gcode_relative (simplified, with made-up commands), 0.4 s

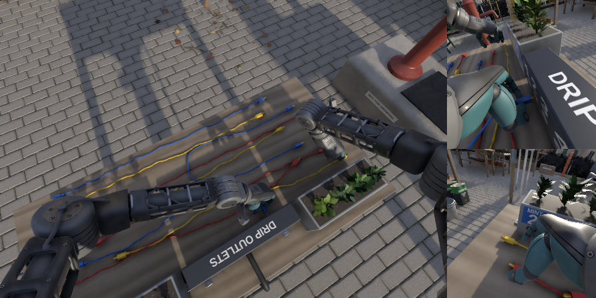R 456 -468 49, 14 -37 -92, -94 -34 0, 47, tips 15 4 124, 15 89 124, 6 43 74, -10 40 67. L 299 -165 30, -34 -11 -94, -35 94 2, 3, tips 17 -34 106, 18 -58 108, 6 -45 62, -10 -43 56. Base. Camera 218 -11 793, 39 -8 -92, -19 -98 0

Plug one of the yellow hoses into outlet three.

T2 G91 G1 X-6.3 Y-0.6 Z-1.5 A-0.5 B0.0 C2.1 S0.0
T2 M100 (thumb) 3.0 -14.3 -11.5
T2 M100 (index) 3.9 12.5 -10.9
